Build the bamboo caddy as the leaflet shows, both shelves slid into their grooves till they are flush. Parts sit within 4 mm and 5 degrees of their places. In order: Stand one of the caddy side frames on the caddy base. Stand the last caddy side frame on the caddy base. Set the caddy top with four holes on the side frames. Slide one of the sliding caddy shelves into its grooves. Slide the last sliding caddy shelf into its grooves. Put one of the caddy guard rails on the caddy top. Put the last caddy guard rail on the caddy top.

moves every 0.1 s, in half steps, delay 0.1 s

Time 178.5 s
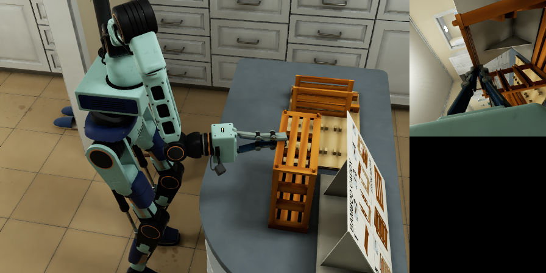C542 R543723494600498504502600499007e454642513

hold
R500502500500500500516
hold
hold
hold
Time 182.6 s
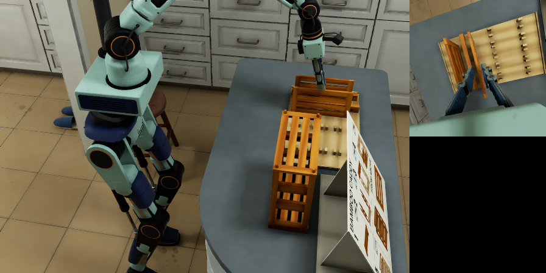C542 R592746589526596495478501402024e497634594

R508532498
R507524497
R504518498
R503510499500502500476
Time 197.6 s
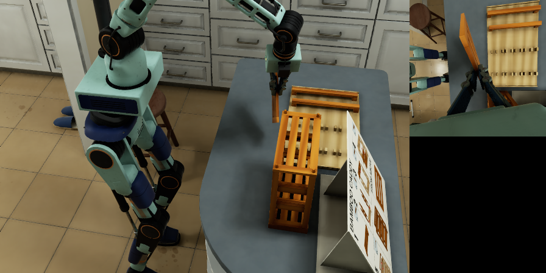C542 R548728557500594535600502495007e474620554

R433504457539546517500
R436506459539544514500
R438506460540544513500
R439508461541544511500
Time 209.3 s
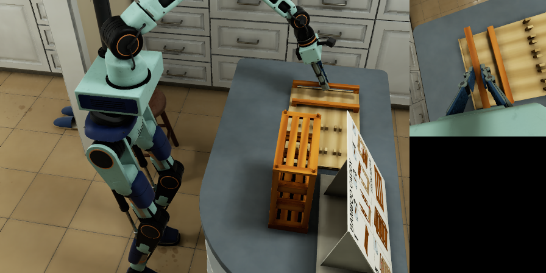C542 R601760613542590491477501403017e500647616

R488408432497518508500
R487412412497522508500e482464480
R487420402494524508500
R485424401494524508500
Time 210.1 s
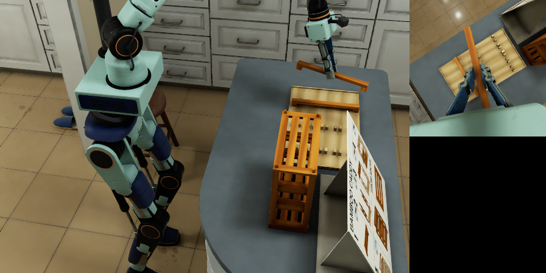C542 R595726576527593475447493415017e494634607

R478420405496530499500
R476422404497534498500
R473428402498536496500
R472440396498540496500
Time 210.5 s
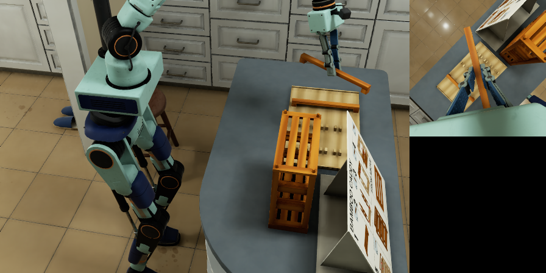C542 R589706552520592467426493433017e491630599

R470452388498544496500
R467474381498548496500
R466490380498552496500
R463500380499554494500
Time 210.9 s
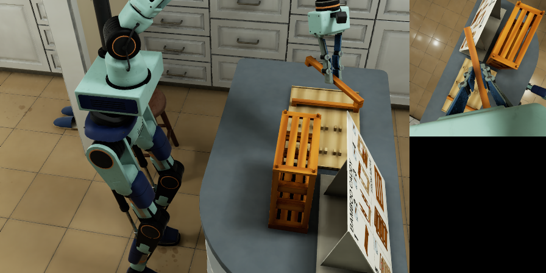C542 R582699526510592461407495465017e495632591

R460504381499556494500
R454508382498554496500
R454514386496552495500e530540448
R460524405496544495500
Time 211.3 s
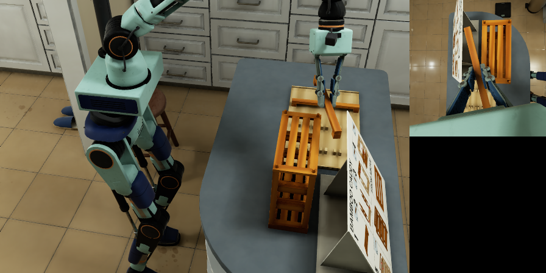C542 R572701500496591459400498506017e502640579

R468532430496532495500
R479536457497518498500
R489532480498508499500
R499520494
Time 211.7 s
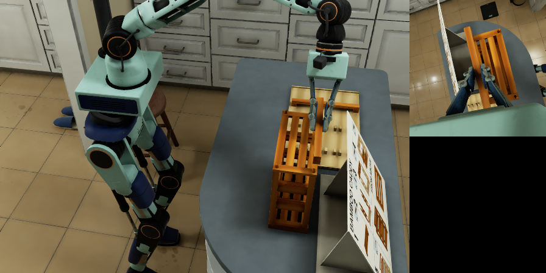C542 R567708490491591459402501522017e505644574

hold
R500500500500500500500
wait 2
R499506502
R497512501
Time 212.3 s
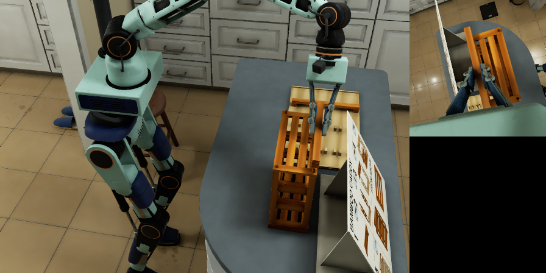C542 R567710490491591459403501523017e505645574

R499512502
R500508500
R500508500
R500510500
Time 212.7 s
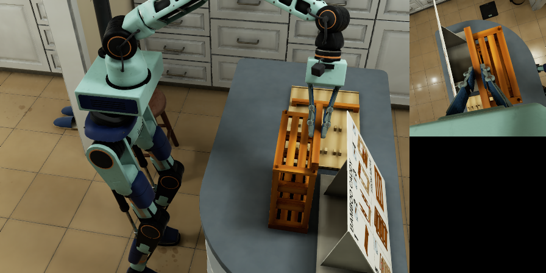C542 R567712490491591459403501522017e505645575

R500510500
R500510500
R500510500
R502508501
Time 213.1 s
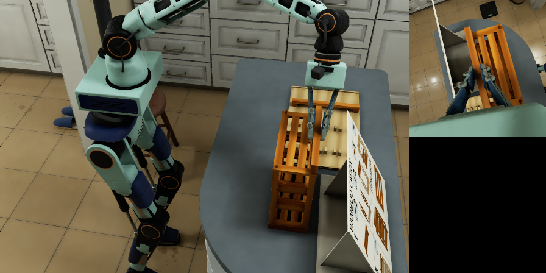C542 R567714490491591459403501523017e506645575

hold
hold
hold
R500500500501500498516
hold
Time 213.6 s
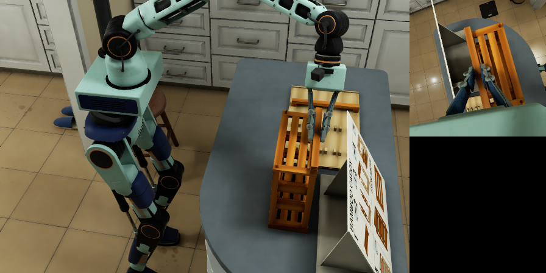C542 R567715490491591459403501523017e506646575

R500500500500500500500
hold
hold
hold
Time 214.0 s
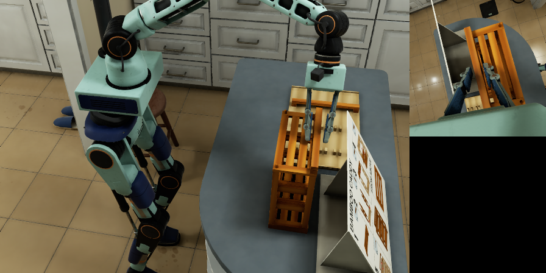C542 R567715490491591459403501523033e506646575

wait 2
R500478500
R501456503
R504438512502494501500
R513434528504486505500
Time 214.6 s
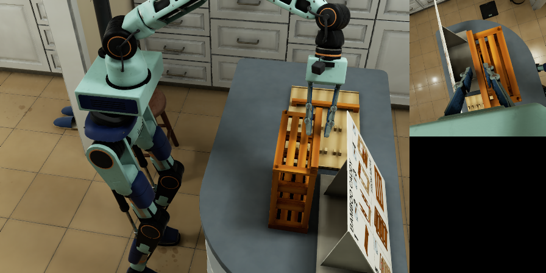C542 R568707491492591459402501521033e504643574

R533458566508470510500
R551490600513454513500
R556512620516446516500
R552522620516448516500
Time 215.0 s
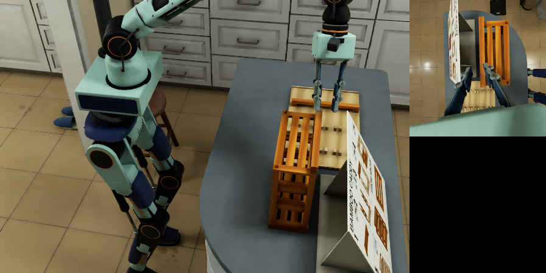C542 R575702507495593464400493495033e503642577

R548530617515450513500
R547536619514448512500
R541542617515450510500e510514536
R538552615516452508500
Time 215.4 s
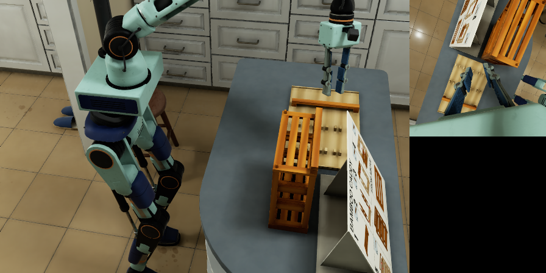C542 R587710537498596474414485452033e506645585

R534560610514456507500
R530568610514456507500
R526572607515458506500
R525576606515460503500
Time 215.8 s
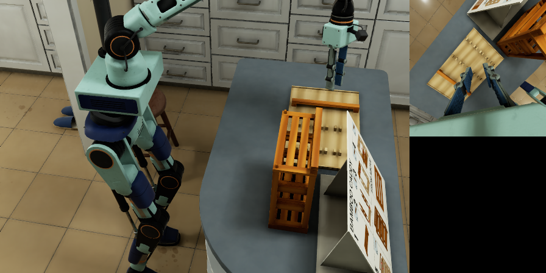C542 R593722558500598482433487427033e507648590

R522578602515460503500
R519580600514460505500
R519582597513462502500
R517586596514466500500
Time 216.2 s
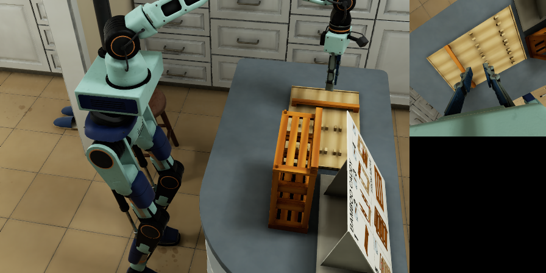C542 R598740581500600493458493409033e511655595

R512578576512472501500
R509572554507480500500
R506558531506488499500
R503542514
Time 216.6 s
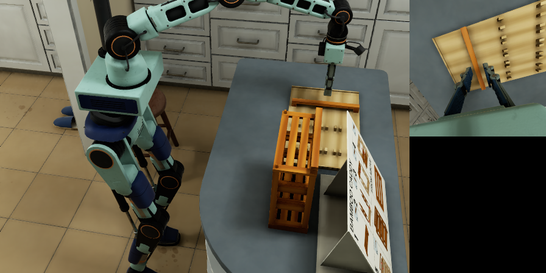C542 R600758596500600500477500403033e515667598

R501522503
hold
hold
hold
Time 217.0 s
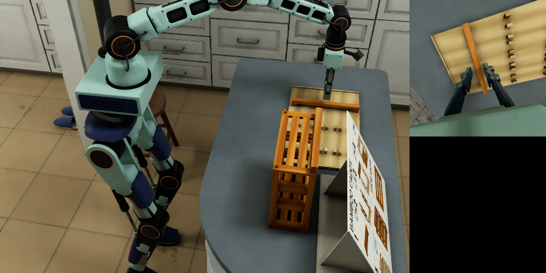C542 R600761597501600500477501403033e515668598

R502518501500498500500
R502534501
R500542500
R500538500
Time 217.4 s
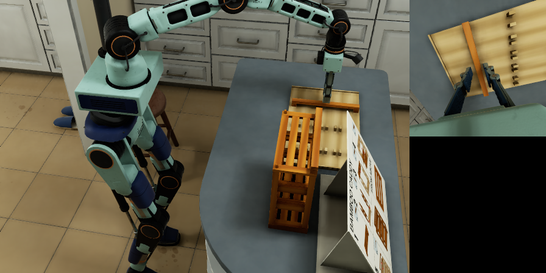C542 R601767597501600500478500402033e516671598

R500532500
R500526500
R500516500
R498510499500500500467
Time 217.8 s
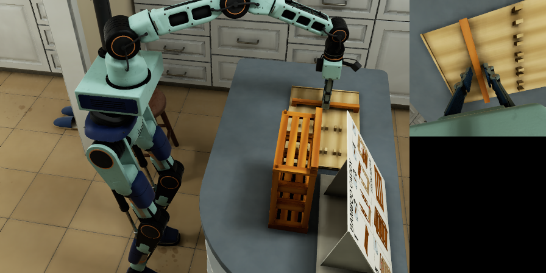C542 R601772597501600500478501402033e517674598

hold
R500502500
hold
hold
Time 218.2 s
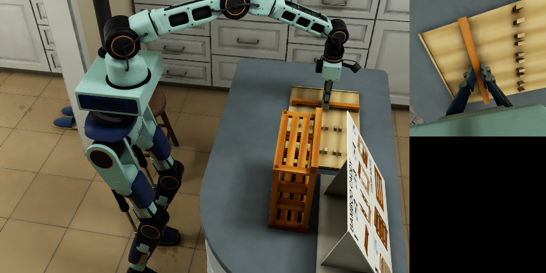C542 R601773597501600500478501402017e517675598

hold
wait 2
R500480500
R500458500
R498434499
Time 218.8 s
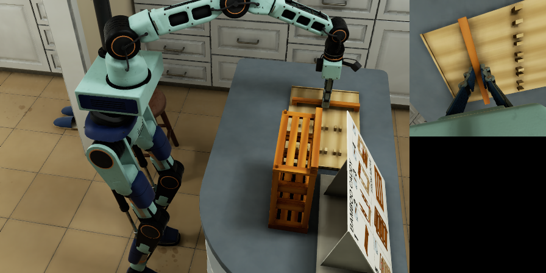C542 R601768597501600500478501402017e516672598

R497418493500502500500e488458504
R490406472499508502500
R478404447498516503500
R473406426496522502500
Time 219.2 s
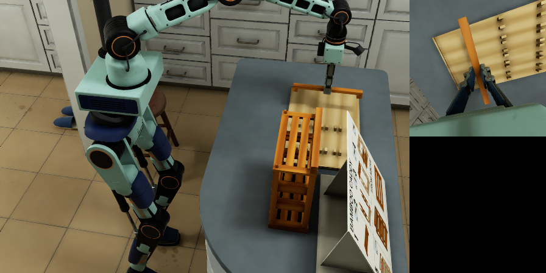C542 R598749591501600499472500404017e512660597

R469412421496522502500
R468416423495524504500
R467418420495526504500
R465418416494528501500
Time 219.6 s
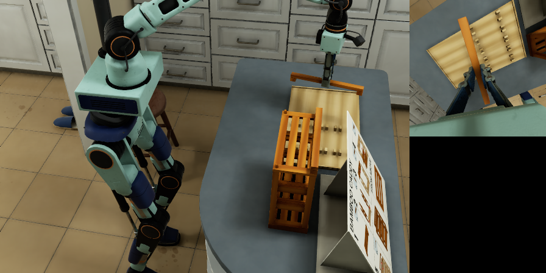C542 R591730573499600497455496411017e507647592

R462416416496530499500
R460418420496532499500
R460420420496532499500
R457424420497534498500
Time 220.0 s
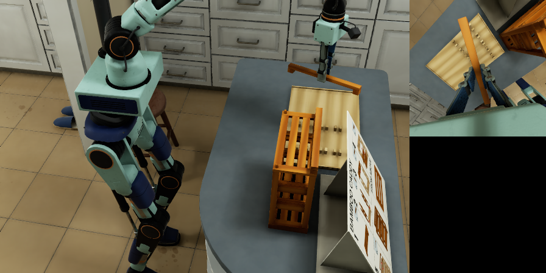C542 R584714557499600494437495422017e501639587

R455428416498540496500
R451438411499544494500
R449450405501548496500e479478474
R445474400504552498500e487488469
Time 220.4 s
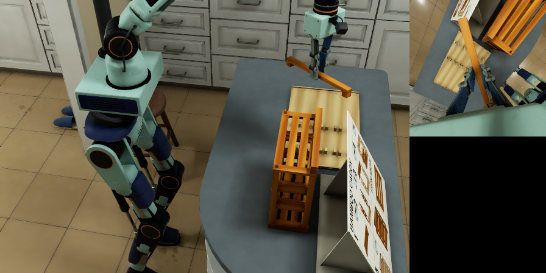C542 R573700538501600493416497446017e494631582

R443494399504554498500
R439506394504556498500
R437512397504554498500
R435516400504552498500
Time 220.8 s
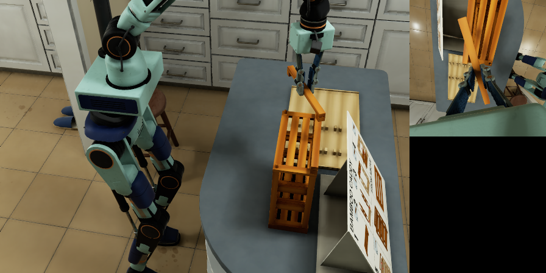C542 R559699513500600497401500489017e491628571

R435518407504548498500
R442524422501538498500
R457532442500528500500
R475536466500516500500
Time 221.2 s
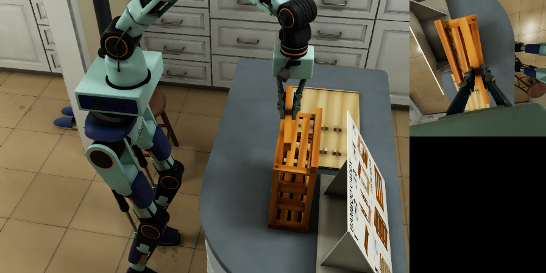C542 R547703497501600500402502517017e490628565

R488534485500506500500
R495520497
R500506500
hold
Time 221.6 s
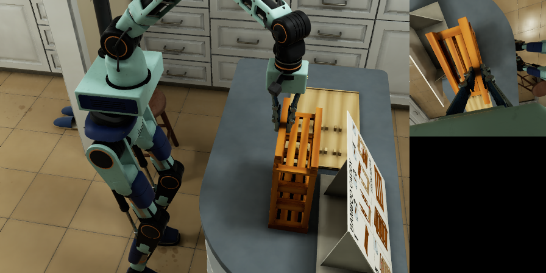C542 R545709493501600500402501522017e490630563

R500500500
hold
R499506502
R497512501501502503500
R497512501
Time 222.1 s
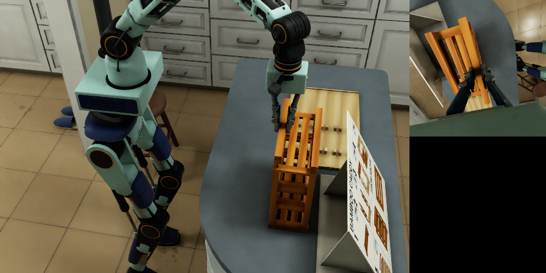C542 R544710494501600500402501522017e490630563

R500508500500500500500
R500508500
R500510500
R500512500
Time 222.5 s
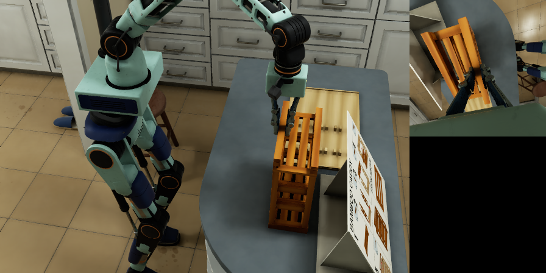C542 R544713494501600500403501523017e491630563

R500510500
R500508500
R500508500
hold
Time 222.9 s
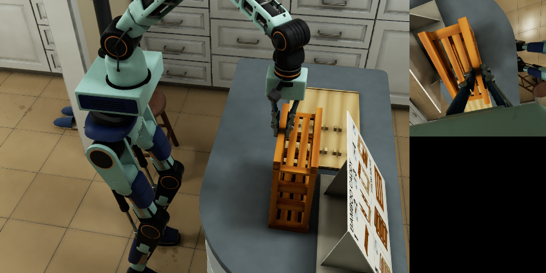C542 R544715494501600500403501523017e491631563

hold
hold
R499500502500500500516
hold
R500500500
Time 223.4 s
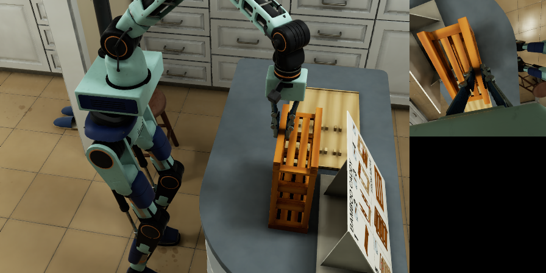C542 R544715494501600500403501523019e491631563

hold
hold
hold
R500480500
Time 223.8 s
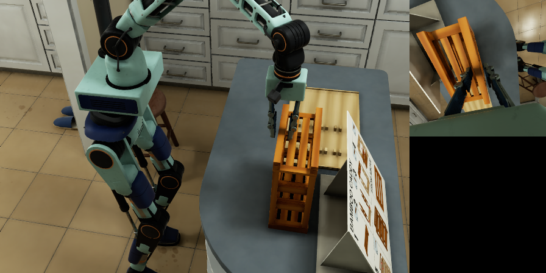C542 R544715494501600500403501523033e491631563

R499458502500500500540
R490438508500500500540e485484512
R477428516500500500540e477472520
R456436533500500500540
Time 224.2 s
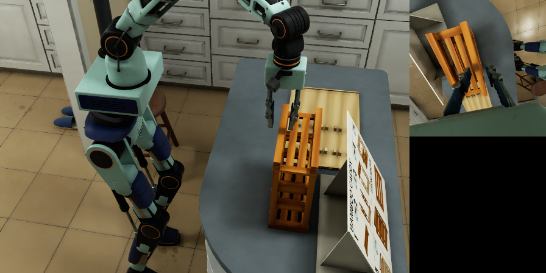C542 R542703495501600500403501522053e488627565

R435450550500500500540
R423464559502500501540
R422472558502500501540
R428478553501500503540
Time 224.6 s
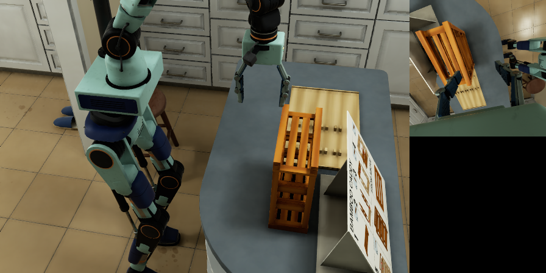C542 R526694507502600499403502522109e471613576

R436480548501500503529
R450484538
R462488527
R481494514
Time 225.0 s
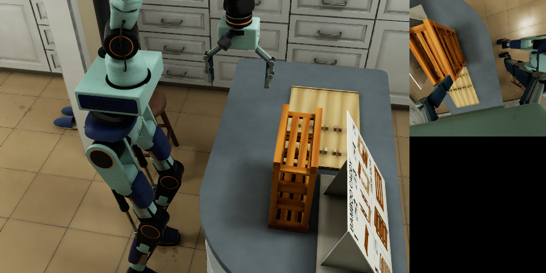C542 R516690515501600499403502522138e457607579

hold
hold
hold
hold
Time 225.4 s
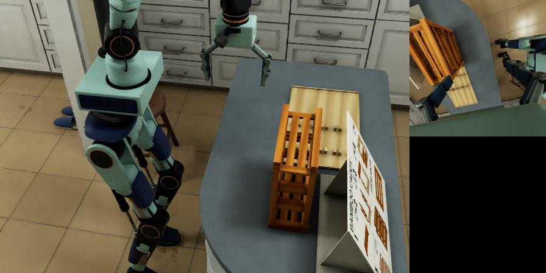C542 R514690516500600500403501522138e454606579

hold
hold
hold
hold
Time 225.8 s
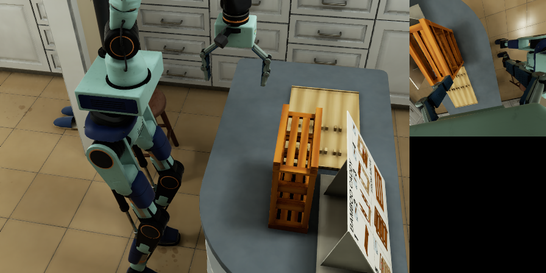C542 R514690516500600500403500522138e454607579

hold
hold
hold
hold
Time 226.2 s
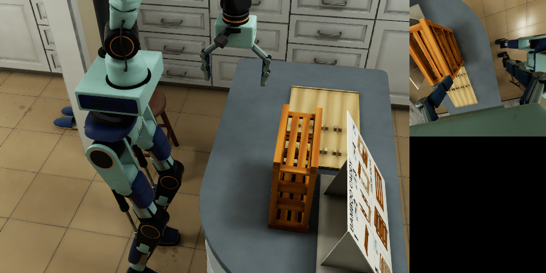C542 R514690516500600500403500522138e454607579

done
